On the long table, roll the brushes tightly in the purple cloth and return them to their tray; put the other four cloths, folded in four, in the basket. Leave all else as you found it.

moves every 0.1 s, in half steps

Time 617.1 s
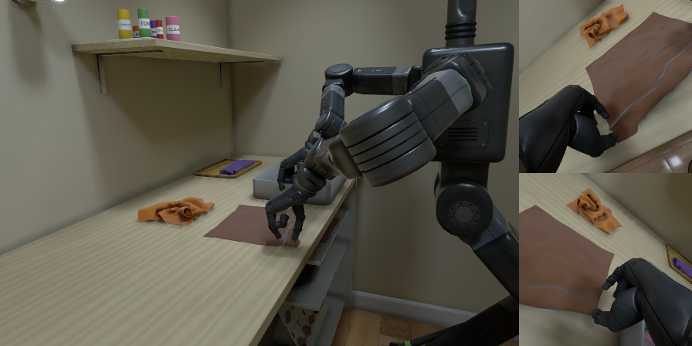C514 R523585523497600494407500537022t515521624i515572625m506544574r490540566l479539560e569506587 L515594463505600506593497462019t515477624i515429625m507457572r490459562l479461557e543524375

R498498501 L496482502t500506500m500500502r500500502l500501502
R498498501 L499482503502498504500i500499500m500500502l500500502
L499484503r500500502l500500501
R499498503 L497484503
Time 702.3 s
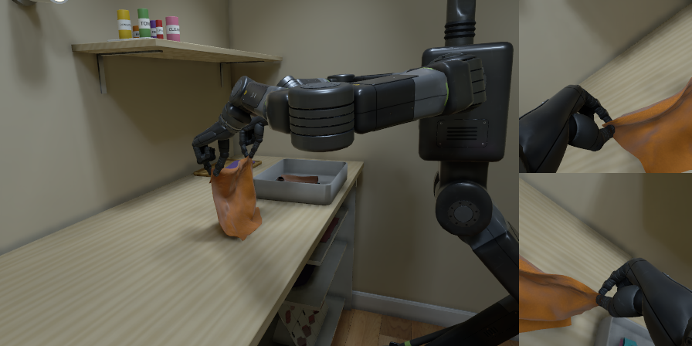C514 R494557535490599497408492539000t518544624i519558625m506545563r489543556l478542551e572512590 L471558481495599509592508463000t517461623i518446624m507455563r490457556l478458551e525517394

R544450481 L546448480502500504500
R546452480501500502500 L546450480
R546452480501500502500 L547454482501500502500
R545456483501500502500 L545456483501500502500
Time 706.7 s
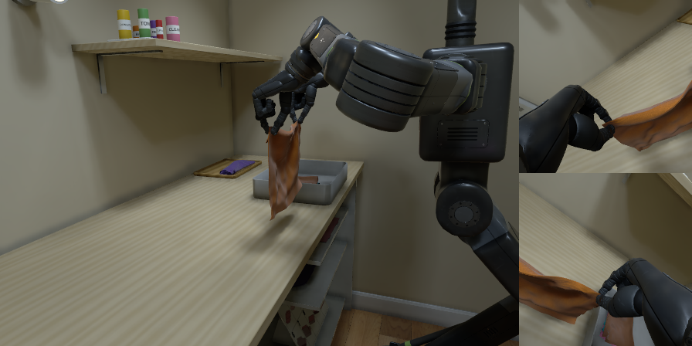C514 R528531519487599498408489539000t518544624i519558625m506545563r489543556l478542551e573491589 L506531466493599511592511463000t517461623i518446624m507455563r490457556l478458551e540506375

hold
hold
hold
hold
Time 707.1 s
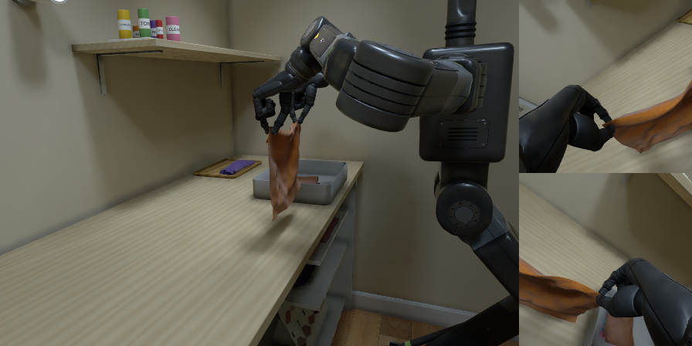C514 R528531519487599498408489539000t518544624i519558625m506545563r489543556l478542551e573491589 L506531466493599511592511463000t517461623i518446624m507455563r490457556l478458551e540506375

hold
hold
hold
hold
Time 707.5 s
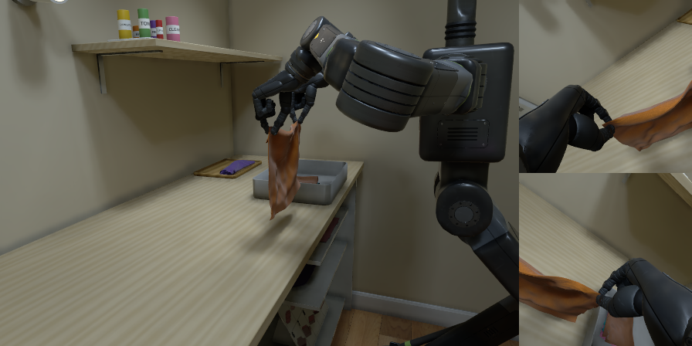C514 R528531519487599498408489539000t518544624i519558625m506545563r489543556l478542551e573491589 L506531466493599511592511463000t517461623i518446624m507455563r490457556l478458551e540506375

hold
hold
hold
hold
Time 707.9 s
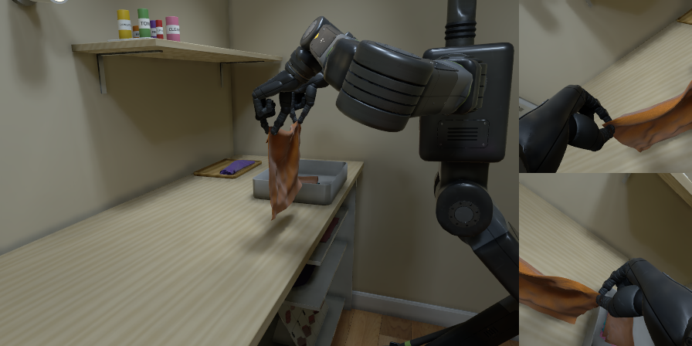C514 R528531519487599498408489539000t518544624i519558625m506545563r489543556l478542551e573491589 L506531466493599511592511463000t517461623i518446624m507455563r490457556l478458551e540506375

hold
R510508498499500498500 L508508499499500498500
R517520495 L515520495
R523530492498500496500 L520530491498500496500
R525532491498500496500 L522532490
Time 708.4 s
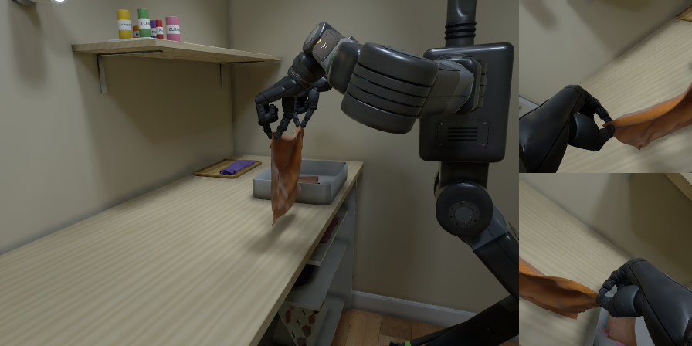C514 R531535518489599497408491539000t518544624i519558625m506545563r489543556l478542551e572493588 L509535464494599510592509463000t517461623i518446624m507455563r490457556l478458551e542507373

R525530491e498494496 L519530494498502496500
R522528495499500498500e500482496 L515526495
R509524500e502486499 L506522499
R498524505 L497522503
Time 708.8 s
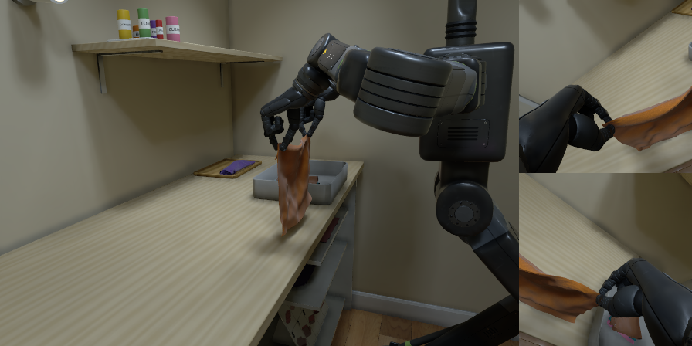C514 R535541517491599497408493539000t518544624i519558625m506545563r489543556l478542551e572492588 L511541463496599510592507462000t517461623i518446624m507455563r490457556l478458551e545508371

R491524508 L489524509
R488524507 L487522510501500502500
R486524508501500502500 L486522508
R487524510 L485522506
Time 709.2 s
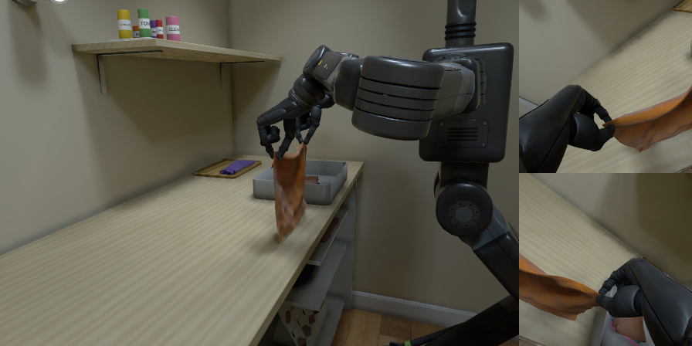C514 R532547518490600497408492539000t518544624i519558625m506545563r489543556l478542551e572495588 L509546464496599510592508462000t517461623i518446624m507455563r490457556l478458551e544510372

R485522511502500504500 L484524509501498502500
R484524509 L483524512500498504500
R482524510 L481524512
R479524511499500503500 L479524511502500504500
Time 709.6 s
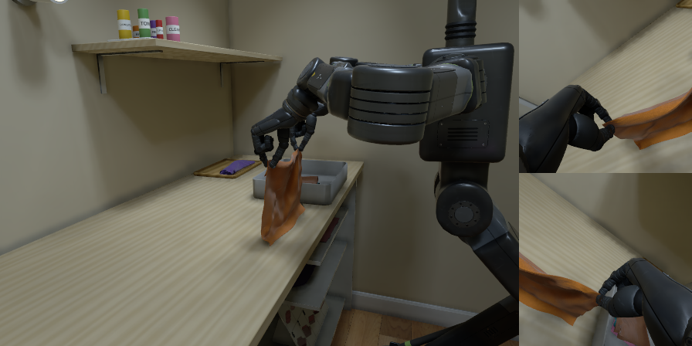C514 R528552520489599498408491539000t518544624i519558625m506545563r489543556l478542551e572498589 L505551466494599510592509463000t517461623i518446624m507455563r490457556l478458551e542512374

R478524514500500504500 L479524511
R477526512 L477526512
R477528512502500504500 L475526513502500504500
R475528513 L475526513
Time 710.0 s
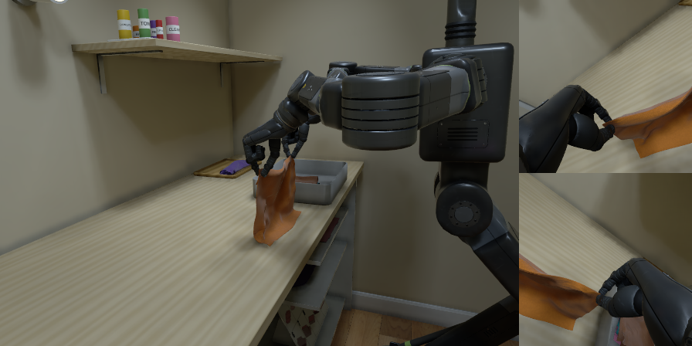C514 R523557522487599498408489539000t518544624i519558625m506545563r489543556l478542551e572502590 L499557468493599511592511463000t517461623i518446624m507455563r490457556l478458551e540514376

R476528515502500504500 L475526513502500504500
R474526516502500504500 L473528514502500504500e488504512
R472526516502500506500 L473528514502500506500e488506514
R471528515502500506500 L472526516502500506500
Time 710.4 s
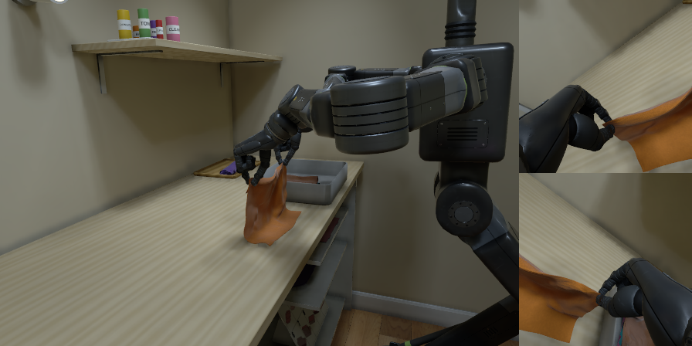C514 R517563525485599499409486538000t518544624i519558625m506545563r489543556l478542551e572506591 L493563471490599512592514463000t517461623i518446624m507455563r490457556l478458551e537516378

R471528515501502506500 L471528515501500506500
R471528515501502506500 L471526515501498506500
R472528516502500506500 L470526515502498506500
R472526516502500506500 L471526515502500506500t501485494
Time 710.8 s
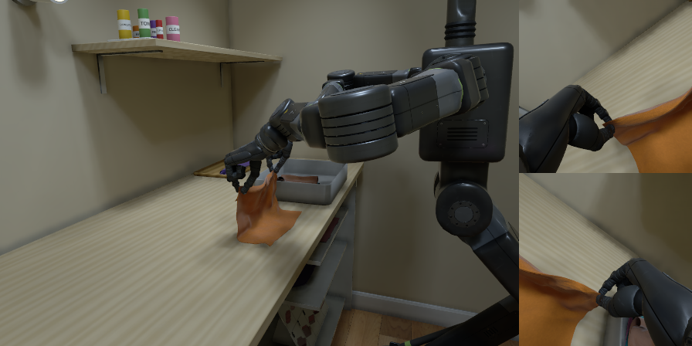C514 R511569528481598501410482539000t518544624i519558625m506545563r489543556l478542551e572510590 L487569474487598513592517464000t517461623i518446624m507455563r490457556l478458551e534519382

R473528514502500506500 L471528515503500507500
R473526514503500507500 L474526516503500507500
R473526514503500507500 L474526516503500507500
R473524514501500508500 L473524514502500506500
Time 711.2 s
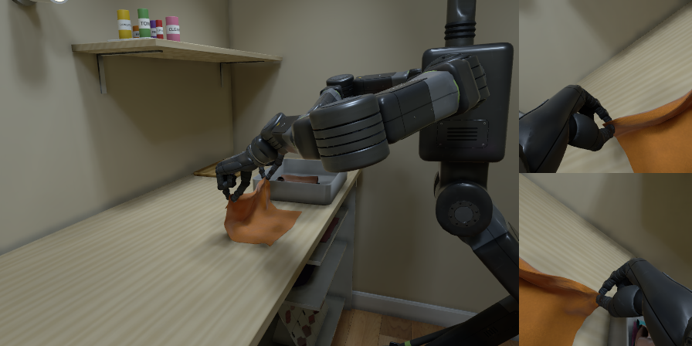C514 R504575531477597503410478539000t518544624i519558626m506545563r489543556l478542551e572514590 L481575477482597515591522464000t517460623i518446624m507455563r490457556l478458551e532523385

R473522514501500508500 L473522514502498506500
R473522514503500507500 L473520514503498507500
R475520513502500506500 L475520513503500507500
R479520511502502506500e497512493 L477520512503500507500
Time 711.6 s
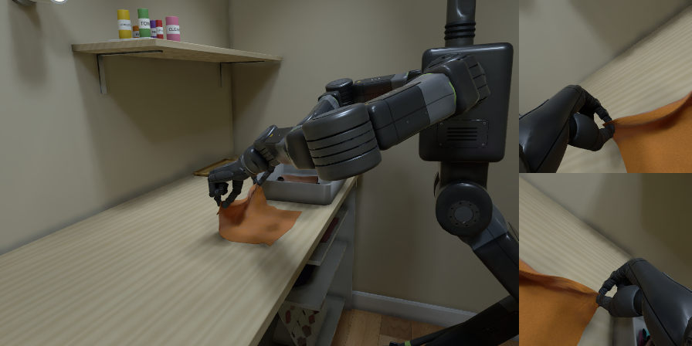C514 R498580533473596504411473538000t518545624i519558626m506545563r489543556l478542551e571518589 L475580480478596517590526465000t517460623i518446624m507455563r490457556l478458551e531527388

R480520513502502506500e497512493 L479520511503500507500
R480518513503500507500e497510493 L479518511503500507500
R480516513501500508500e497512493 L479516511501498506500
R481514511501500508500 L481514512502498506500
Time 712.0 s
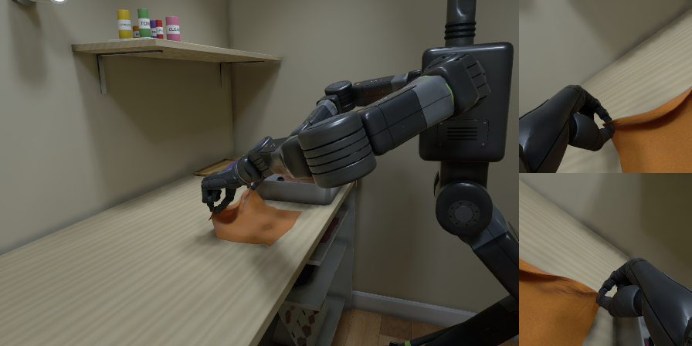C514 R493584536469595506413469538000t518545624i519559626m506545563r489543556l478542551e571520587 L470584482474595518589531466000t517460623i518446624m507455563r490457556l478458551e529530391

R481514511502500506500 L481512511503500507500
R481512511503500507500 L481512511503500507500
R481512511503500507500 L481512511503500507500
R482512510503502507500 L482510510503498507500
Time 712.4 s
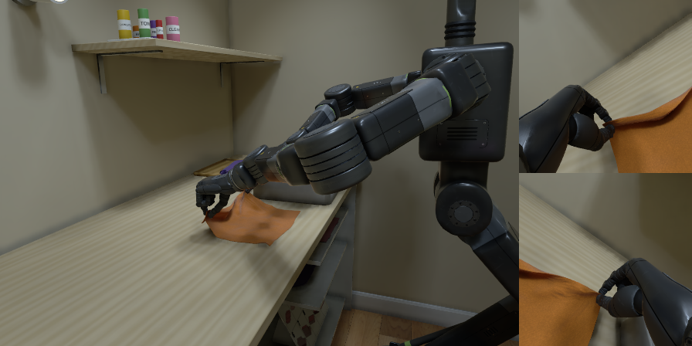C514 R489587538465593508414465538000t518545624i519559626m506545563r489543556l478542551e570523586 L465587484470593520588535467000t517460623i518446624m507455563r490457556l478458551e529533394

R490506507 L490506507
hold
R503498501
hold
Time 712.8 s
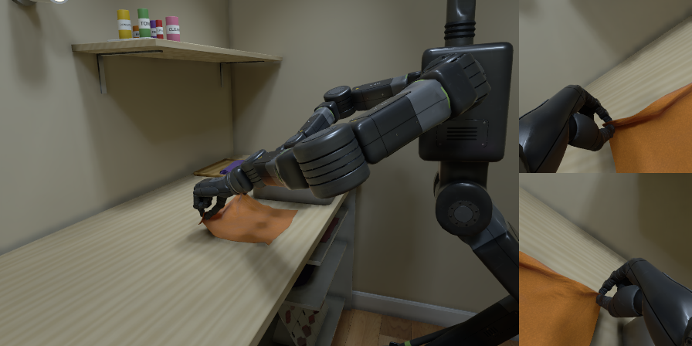C514 R487588539463592509415462538000t518545624i519559626m506545563r489543556l478542551e570524585 L463588485468592521587538468000t517460623i518446624m507455563r490457556l478458551e529535395

hold
hold
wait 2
R503506501502500504500 L501504502500500504500e499502503
R503514501503500507500 L501514502501500508500e503510501
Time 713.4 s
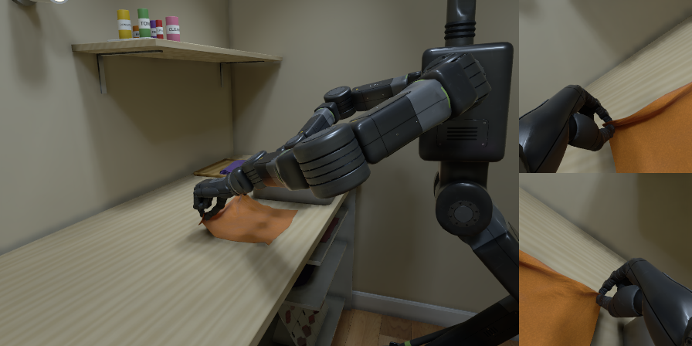C514 R487590539462592510416461538000t518545624i519559626m506545563r489543556l478542551e570525585 L463589485466592521586539468000t517460623i518446624m507455563r490457556l478458551e529535395

R503522501501500508500 L501520502504500509500
R501522502501500506500 L499522503
R499520503501500502500 L498520505500500500500
R499518503499500498500e497504493 L498516505
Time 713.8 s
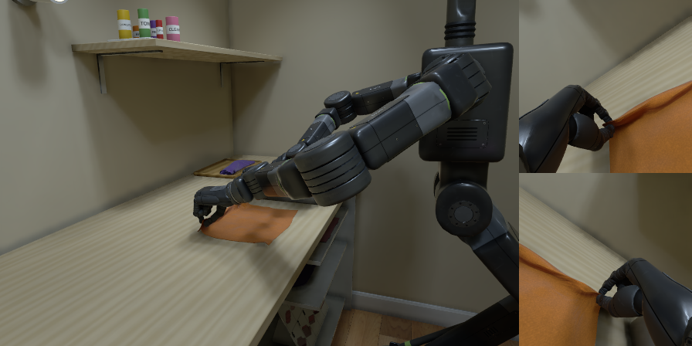C514 R487594539459591511417458537000t518545624i519559626m506545563r489543556l478542551e570529584 L462594485464591522585541468000t517460623i518446624m507455563r490457556l478458551e529538396

R499510503 L499510503499500498500
hold
hold
hold
R495498504495498489500t499517492i501480492 L494496502495500489500i501514494
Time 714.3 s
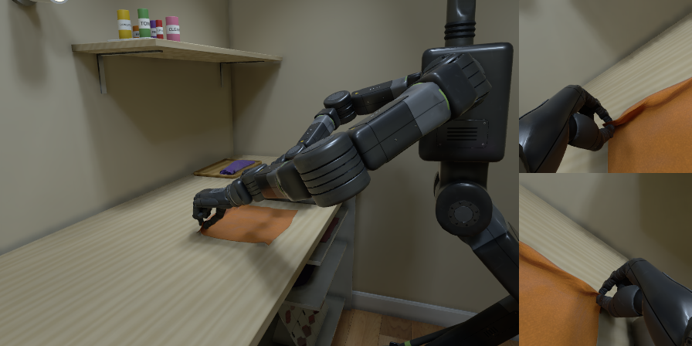C514 R486595539460591510417459538000t518545624i519559626m506545563r489543556l478542551e570529583 L462595485465591522586541468000t517460623i518446624m507455563r490457556l478458551e529539397

R488496507490498478500t498507496i499488495m500500503r500499502l500500501 L487496506490502478500t500493497i500506497m500500502r500501502l500501501
R485494511488498472500t497488500i497504499m500499506r500499503l500499503 L484494509488502472500t499509501i498491501m500501507r500502506l501502505
R486494508488498472500t497476501i497516500m500499510r500498508l501497506 L486494508488502472500t499520502i498480502m499501509r500503507l501501506
R488490507489498474500t498474501i498519501m500499508r500499505l501498507 L488490507489502474500t499522502i498479502m499500505r500501507l501502507
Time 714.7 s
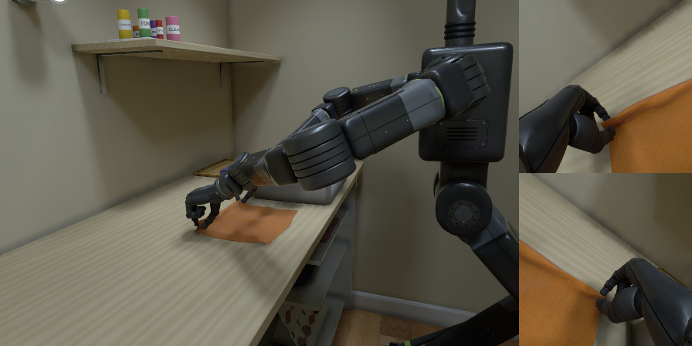C514 R484595540474596504411474538000t516539623i516559624m506544567r490542558l478541553e569525583 L460595486479596516590526465000t516464623i517442624m507456567r490459560l478460554e524533401

R489488505490498478500t499483501i499513501m500500505 L490488507490502478500t500514501i499487501m500500502
R492484506491498480500t500494500r500500502e490474491 L493484505491502480500t500505500m500500502r500500502e479468527
R493480505492500482500m500500501 L495480504492502482500m500500503r500500502e482468523
R499470503494500485500r500500502 L499470503494502485500m500500503r500500501
